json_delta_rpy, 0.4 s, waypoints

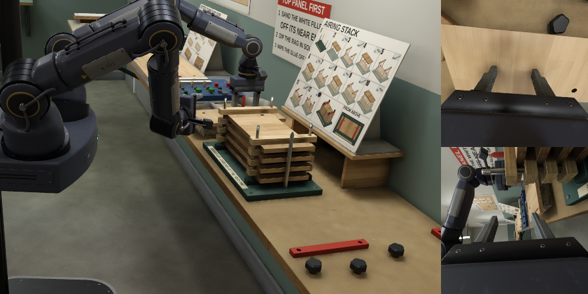R 465 130 136, 40 91 -8, 2 -9 -100, 64. L 633 346 70, 0 0 -100, -94 -34 0, 66. Base. Camera 400 -1393 606, 9 93 -36, 100 -6 8

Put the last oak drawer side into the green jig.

{"right": {"position": {"x": 2.4, "y": 49.4, "z": -55.8}, "rotation": {"roll": -5.6, "pitch": 0.4, "yaw": 15.7}}, "left": {"position": {"x": -41.6, "y": -12.6, "z": -4.0}, "rotation": {"roll": -0.1, "pitch": 0.1, "yaw": 0.0}}}
